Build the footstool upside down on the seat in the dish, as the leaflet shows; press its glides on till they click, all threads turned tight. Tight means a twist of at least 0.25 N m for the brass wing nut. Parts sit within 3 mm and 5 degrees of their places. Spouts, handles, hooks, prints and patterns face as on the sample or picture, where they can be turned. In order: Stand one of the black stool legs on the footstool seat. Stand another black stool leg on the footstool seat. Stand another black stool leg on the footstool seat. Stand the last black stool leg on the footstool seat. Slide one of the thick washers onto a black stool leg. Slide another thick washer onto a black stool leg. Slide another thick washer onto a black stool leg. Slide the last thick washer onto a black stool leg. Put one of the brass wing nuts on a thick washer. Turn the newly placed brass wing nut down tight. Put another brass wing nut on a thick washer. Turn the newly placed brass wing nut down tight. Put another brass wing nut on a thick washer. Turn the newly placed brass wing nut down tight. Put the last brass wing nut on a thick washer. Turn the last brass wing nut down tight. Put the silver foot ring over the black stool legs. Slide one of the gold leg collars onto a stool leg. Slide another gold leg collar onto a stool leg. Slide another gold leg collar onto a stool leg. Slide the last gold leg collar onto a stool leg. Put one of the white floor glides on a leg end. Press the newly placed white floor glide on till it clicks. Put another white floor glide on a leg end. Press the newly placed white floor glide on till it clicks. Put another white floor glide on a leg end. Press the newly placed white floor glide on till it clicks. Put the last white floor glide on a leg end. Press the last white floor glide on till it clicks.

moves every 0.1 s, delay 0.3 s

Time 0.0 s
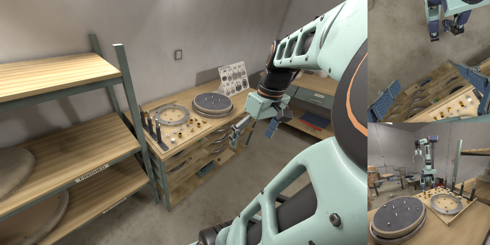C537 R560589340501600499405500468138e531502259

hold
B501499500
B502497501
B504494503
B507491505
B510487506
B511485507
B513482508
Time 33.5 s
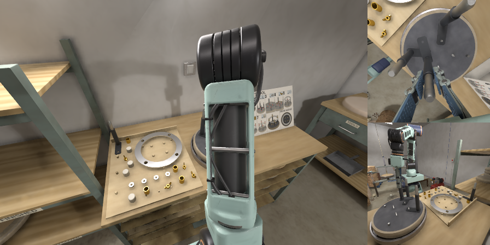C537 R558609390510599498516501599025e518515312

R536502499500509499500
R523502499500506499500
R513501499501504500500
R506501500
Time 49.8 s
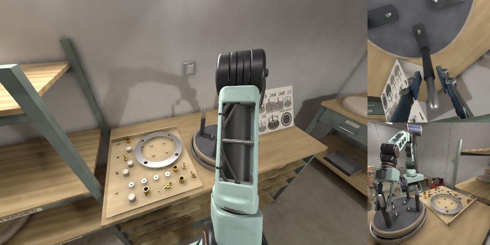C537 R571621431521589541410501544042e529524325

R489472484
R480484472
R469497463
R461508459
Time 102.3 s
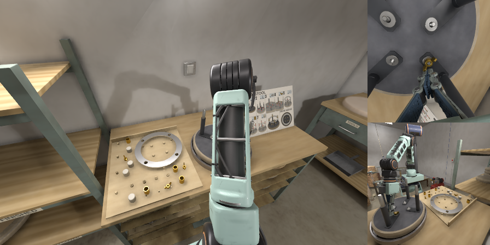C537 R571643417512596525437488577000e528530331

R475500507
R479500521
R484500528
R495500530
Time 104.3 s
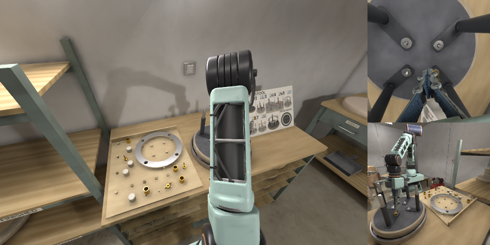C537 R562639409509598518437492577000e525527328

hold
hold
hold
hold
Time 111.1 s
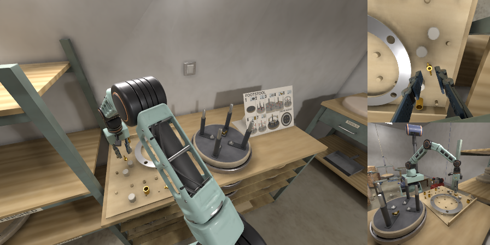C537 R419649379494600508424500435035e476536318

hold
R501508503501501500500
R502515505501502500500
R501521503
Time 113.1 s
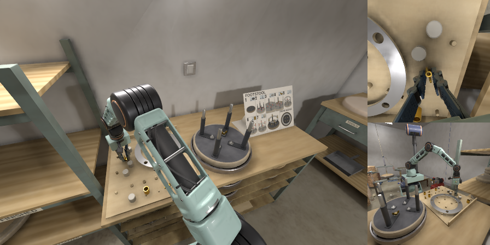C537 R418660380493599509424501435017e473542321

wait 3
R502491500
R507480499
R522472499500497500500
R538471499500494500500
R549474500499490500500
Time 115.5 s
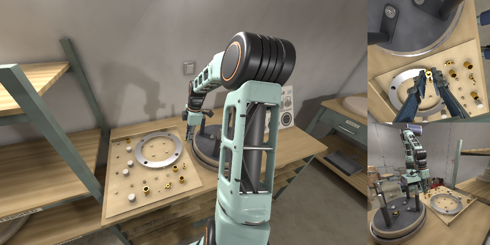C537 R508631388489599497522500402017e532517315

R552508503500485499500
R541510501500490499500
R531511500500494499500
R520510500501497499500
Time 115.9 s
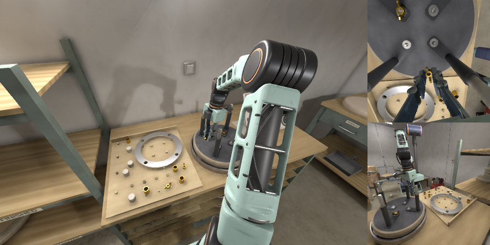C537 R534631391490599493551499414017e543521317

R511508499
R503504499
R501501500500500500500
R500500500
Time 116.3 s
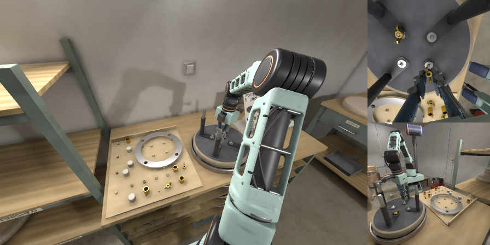C537 R550635391492599492562499422017e550524319

hold
R499500500
R498502500
R497505500499500501500
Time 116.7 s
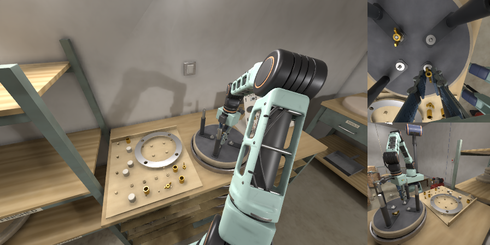C537 R552637391492599492563499422017e550524319

R498506500
R500506500
R500506500
R500506500
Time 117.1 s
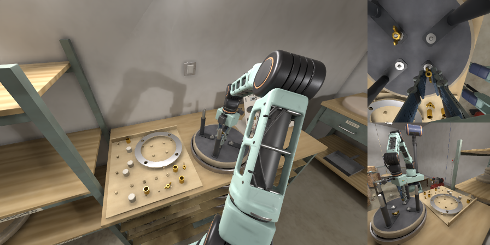C537 R551638391491599492563499422017e550525320

R500505500
R500505499
R500505500
R500504500
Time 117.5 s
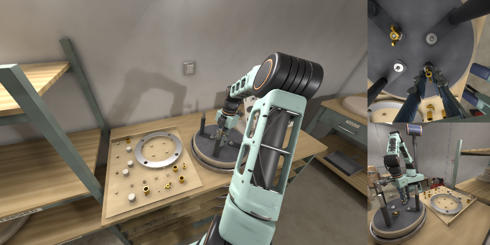C537 R551640391491599492563499422017e551526321

R500502500
hold
hold
R500502500500500500510
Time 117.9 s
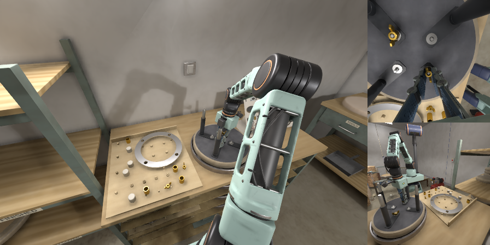C537 R551642391491599492563499422017e551527322

hold
hold
hold
R500493500498499501500
R500481501493499502500
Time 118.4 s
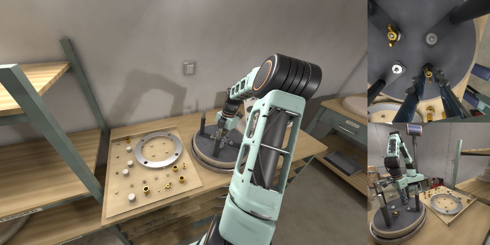C537 R551643391491599492563499422027e551527322

R495480507490499502500
R486490516489498502500
R485499517491498502500
R492501509495499501500
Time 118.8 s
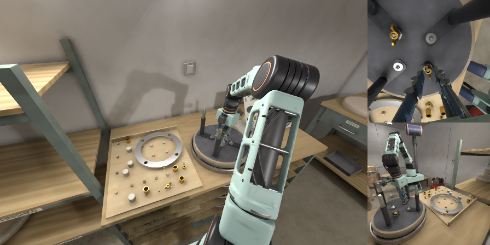C537 R552639391490599487563497423027e551528323

R498500501
hold
R500500500500500500473
hold
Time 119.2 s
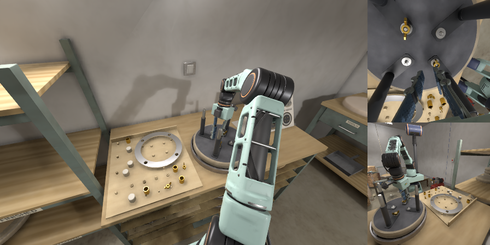C537 R547636396488596475565488425027e550536332

hold
hold
hold
hold
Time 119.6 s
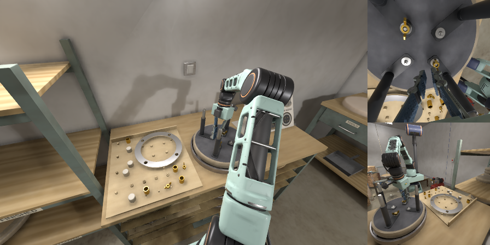C537 R547636396488596475565488425016e550537332

R502506502
R504516504
R511518505
R520511503
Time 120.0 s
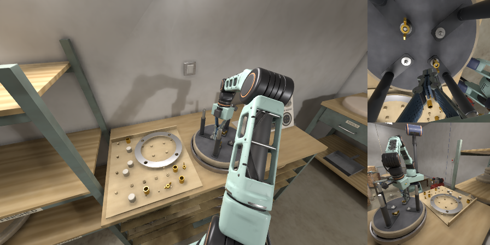C537 R547637396488596475565488425000e550537332

R526502495
R524500484
R516499476
R503500471
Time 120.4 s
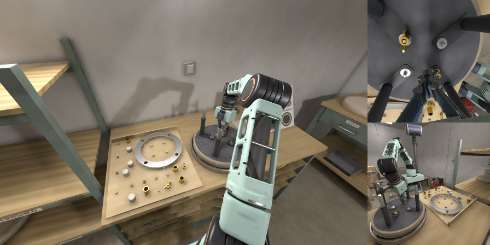C537 R552642398488596474565488425000e552541334

R488500474
R477500478500500500500
R473500491
R473499508
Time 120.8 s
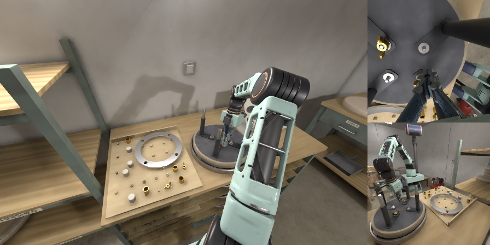C537 R558642389488596475565489425000e555535329

R477501521
R485501527
R498501528
R514501526
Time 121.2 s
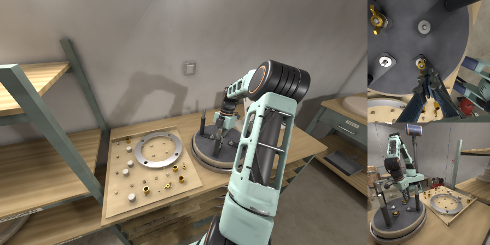C537 R547642386488596475565489425000e551531326

R524501517
R528501504
R527500490
R524500480
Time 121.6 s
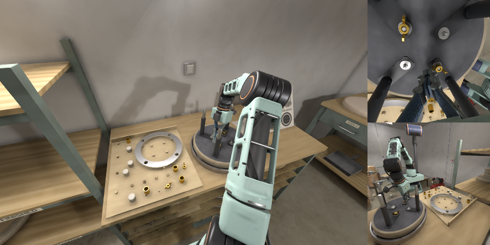C537 R547642396488596475565488425000e551539334

R515500474
R497500473
R482500477
R474500482
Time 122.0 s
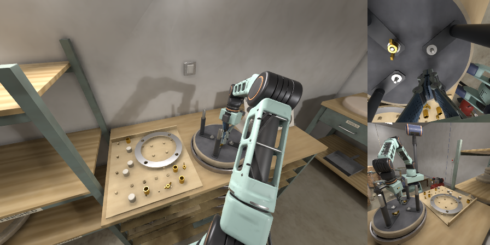C537 R558642393488596475565489425000e555539331

R472500496
R474500512
R481501523
R490501528
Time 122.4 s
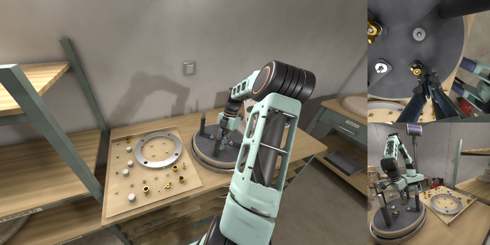C537 R551642384488596476565489425000e553531325

R505501527
R518501525
R526501515
R528501499
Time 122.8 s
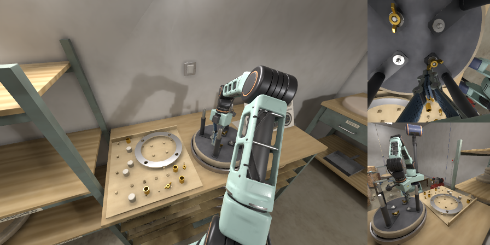C537 R545642393488596475565488425000e550535331

R525500484
R521500476
R510500472
R492500473
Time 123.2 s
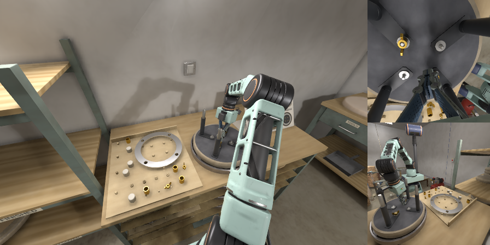C537 R554643396487596475565489425000e553541334

R478499479
R472500488
R472500501
R474501515
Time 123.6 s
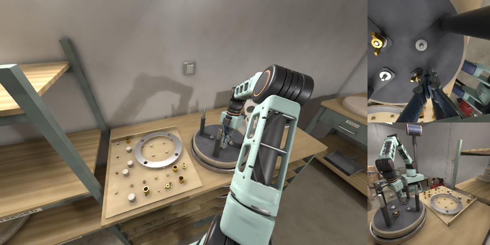C537 R556643386488596476565489425000e555534327

R484501524
R496501529
R512501526
R522501522
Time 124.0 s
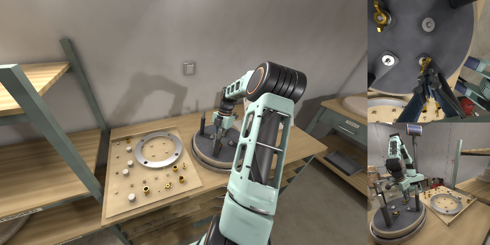C537 R546643387488596475565489425000e551532328

R527501511
R527501494
R523500480
R517499473
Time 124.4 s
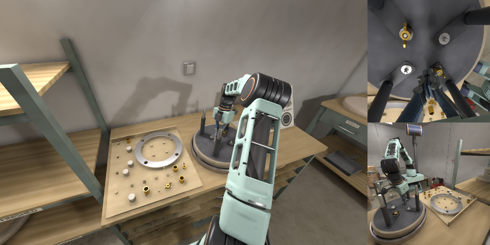C537 R550643398488596475565489425000e551540334

R504500471
R487500474
R476500482
R472500495
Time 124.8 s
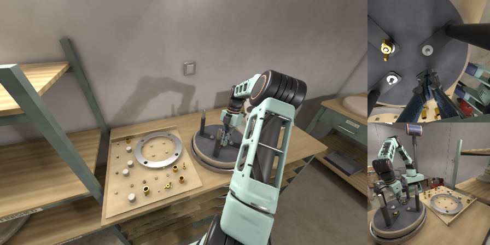C537 R559643390488596476565489425000e556537330

R473500509
R475501519
R485501525
R502500527
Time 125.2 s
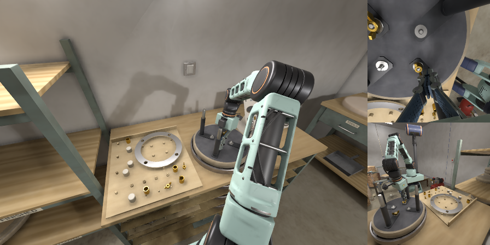C537 R551643384488596476565489425000e553531326

R518500524
R526500518
R523495511503500498500
R511485502508500496500
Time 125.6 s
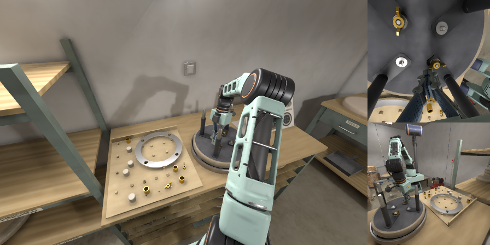C537 R546643395488596475565488425000e550537332

R500482491513500494534
R494489476514500493500
R494498474510500494500
R497500486
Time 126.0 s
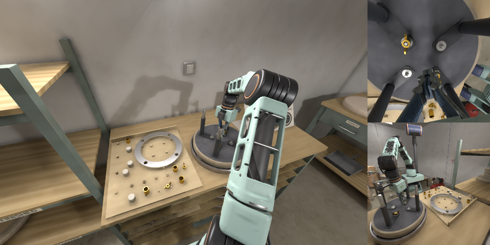C537 R553639398491598483565492424000e552537332

hold
hold
hold
hold
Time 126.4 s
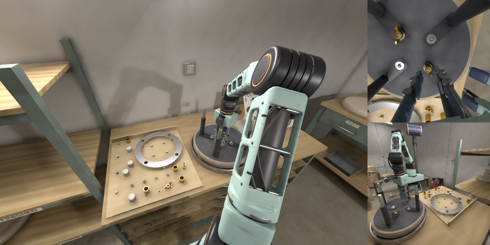C537 R551638390498600495564497423034e548523318

hold
R500507500500496500500
R500513500501492501500
R500514500500494501500
R500510500500498500500
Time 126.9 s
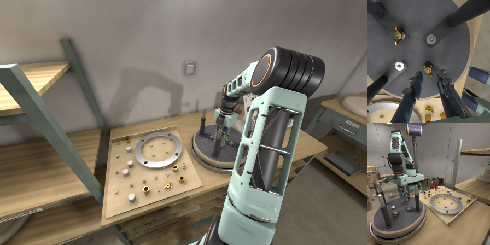C537 R551638390498600494564497423034e548523319

hold
R500502500
hold
R500500500500500500466
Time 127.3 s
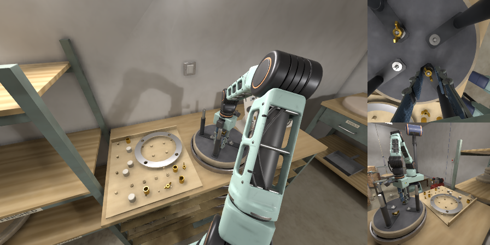C537 R551643390497600494570498429034e549525321

hold
hold
hold
hold
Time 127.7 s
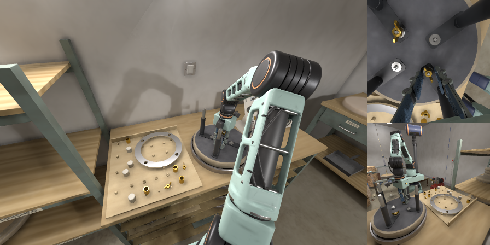C537 R551643390498600494570498429029e550525321

hold
hold
hold
R500500500500512499500
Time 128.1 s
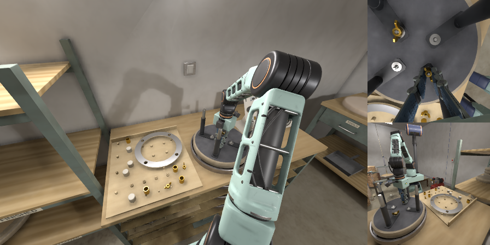C537 R551643390498600494570498429017e550525321

R500500500499534498500
R500500500499547498500
R500500500498547497500
R500500500498540497500
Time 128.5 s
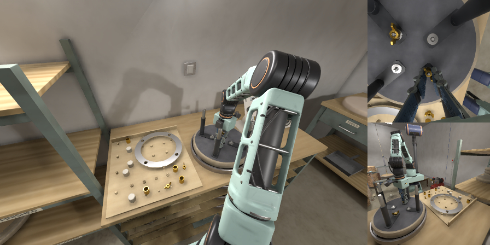C537 R551643390498600494565497424016e549525321

R500500499498531498500
R500500499499522499500
R500500499499511499500
hold
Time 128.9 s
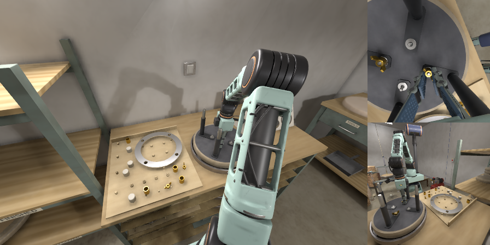C537 R551643390497600495500495400016e544524322

hold
R500500499499502499516
hold
hold
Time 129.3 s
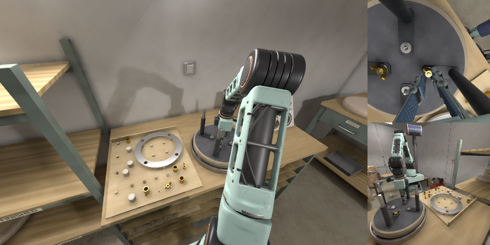C537 R551643390497600496488495401016e542524322

R500500501499501500500
R500498501
R500489500
R498478500500501500500
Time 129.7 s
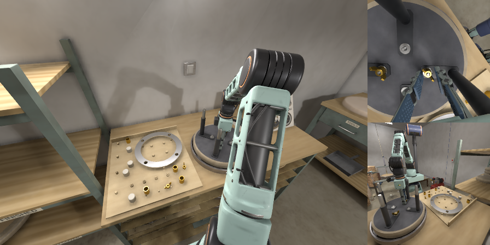C537 R551643390498600495486495401032e542524322

R491470502501506500500
R481469504501512500503
R466477502501518500500
R454490498501523501500
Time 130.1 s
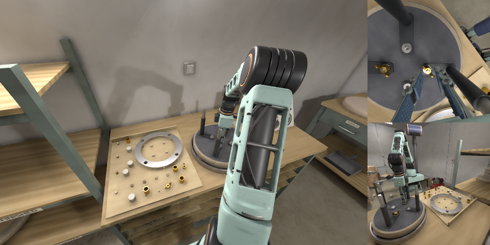C537 R551637390497600495484494401032e541522320

R449506489501528501500
R451518479501531500500
R454525472502533500500
R456527468502533500500
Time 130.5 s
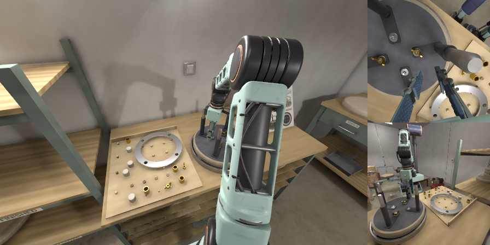C537 R534630390496600498456496410035e534517315

R462526468501530500500
R466526469501526500500
R472521474501520500500
R478516480500514500500
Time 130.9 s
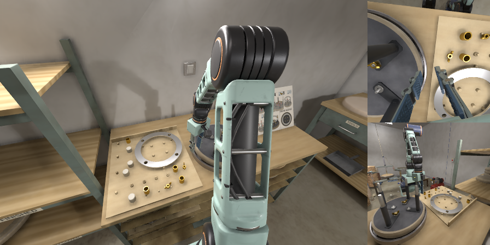C537 R515640378497600503419499441035e524513310

R486511487500508500500
R492508492500504500500
R497503496
R499501499
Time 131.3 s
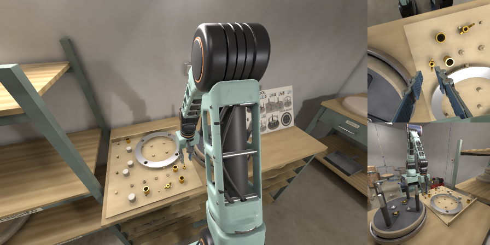C537 R503649368498600505406500465035e516512308

hold
hold
R500508500
R499516499
R499520499
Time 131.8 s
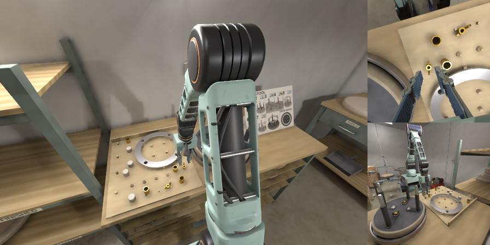C537 R502650366498600505406500467035e514513307

R500517500500501500500
R500513500
R500509500
hold
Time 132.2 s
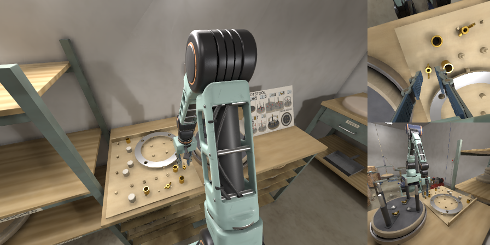C537 R502656366498600505406500466035e513515311

hold
hold
R500500500500500500465
hold
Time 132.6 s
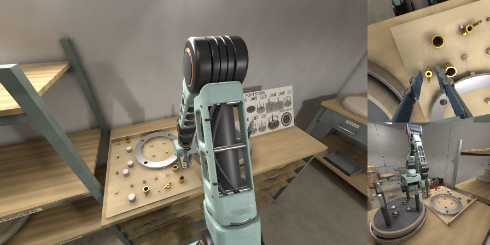C537 R502660366498600505405500467035e513517315

hold
hold
hold
hold
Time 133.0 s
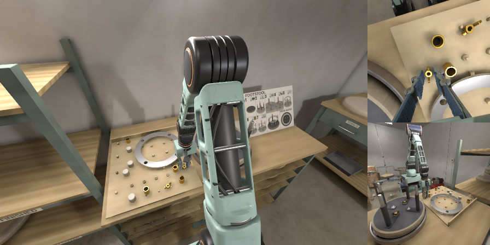C537 R502660366498600505405500467020e513517315

hold
hold
hold
hold
